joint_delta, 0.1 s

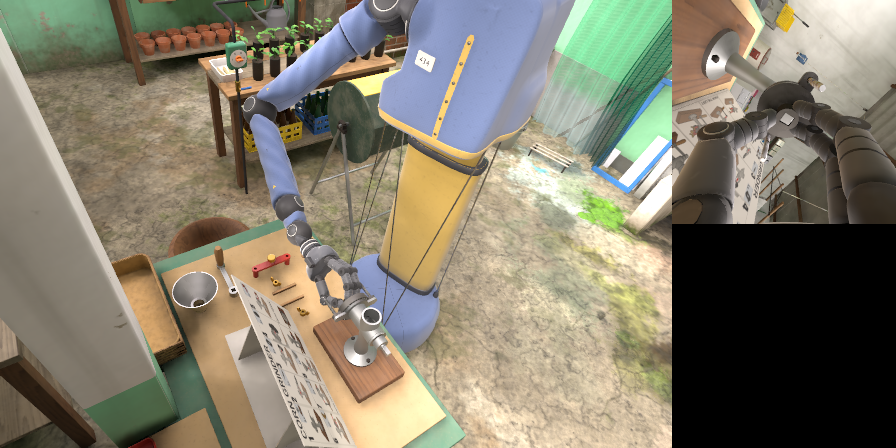R joints 37 36 -74 101 0 12 13, 706 154 1038, 32 95 0, -49 16 85, 16, tips 0 -19 176, 15 20 177, -15 18 177. Torso joints 919. Base. Camera 1257 466 1964, -57 -39 -72, -64 76 9

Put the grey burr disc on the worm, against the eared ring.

R499500500501500500500503t500498500i500502500m500502500 B500500500
